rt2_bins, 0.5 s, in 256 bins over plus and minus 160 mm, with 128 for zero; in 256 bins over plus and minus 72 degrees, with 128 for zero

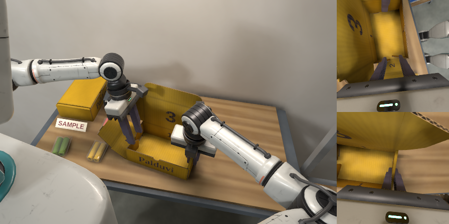R 480 -191 844, 21 0 -98, 3 -100 0, 8. L 473 16 884, -3 -22 -98, -100 -2 4, 45. Base. Camera 22 -256 1517, 67 23 -71, 36 -93 4

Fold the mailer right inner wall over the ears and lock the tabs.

0 129 128 128 128 128 128 206 128 128 128 128 128 128 165 128 128 128
